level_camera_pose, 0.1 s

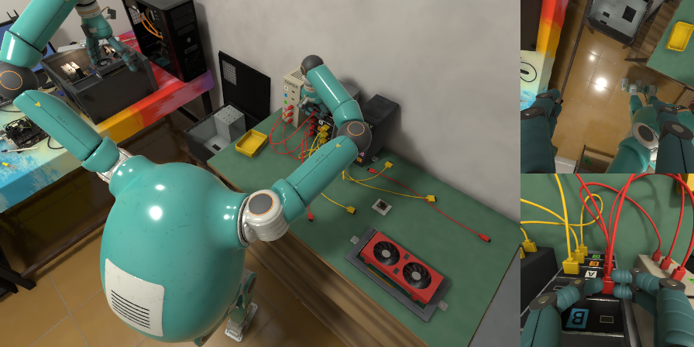R 175 783 895, 13 98 13, -79 3 61, 9, tips 0 -13 130, 12 12 130, -12 14 131. L -483 502 853, 0 100 0, 91 0 -41, 126, tips 0 75 145, 12 -74 147, -12 -74 147. Base. Camera 1722, -3 79 62, 100 4 0
R544696474513598513421503561009t500500500i500500500m500500500 L379625463500600500591500459126t500500500i500500500m500500500 B500500500

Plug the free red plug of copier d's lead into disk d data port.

R544696474513598513421503561022t500491500i500509501m500507499
